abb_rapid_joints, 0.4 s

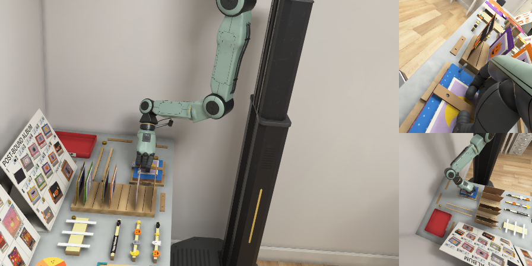R joints 33 -5 80 31 -96 -123, 338 -53 27, 0 0 -100, 4 100 0, 14, tips 22 33 129, 23 80 131, 8 53 89, -14 48 79. Torso joints 822. Base. Camera 326 1595 1071, -10 -88 -46, -99 5 12
MoveAbsJ [33.1,-4.6,80.1,31.4,-95.7,-123.0], vmax, fine, tool0;
g_MoveTo 13.7;
Set_thumb [22.1,33.2,128.8];
Set_index [23.2,79.6,130.7];
Set_middle [7.7,52.5,89.1];
Set_ring [-13.5,48.4,79.4];
Set_torso [822.4];
Set_base [0.0,0.0,0.0];

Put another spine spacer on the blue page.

MoveAbsJ [33.1,-4.6,80.1,31.3,-95.6,-123.1], vmax, fine, tool0;
g_MoveTo 6.7;
Set_thumb [22.1,38.2,128.8];
Set_index [23.2,74.5,130.6];
Set_middle [7.4,52.4,89.0];
Set_ring [-13.5,48.1,78.7];
Set_base [0.3,0.0,0.0];
